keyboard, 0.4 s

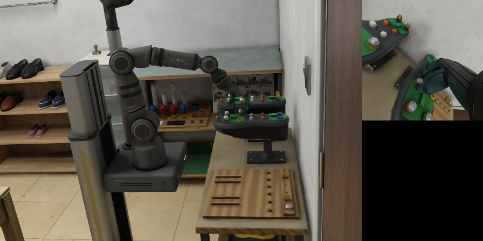R 159 600 1507, -2 100 0, 98 2 -22, 12, tips 13 27 104, 20 52 105, 5 51 105. Base. Camera 790, -4 38 92, 99 11 0

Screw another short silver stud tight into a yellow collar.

> w1 e48 x12
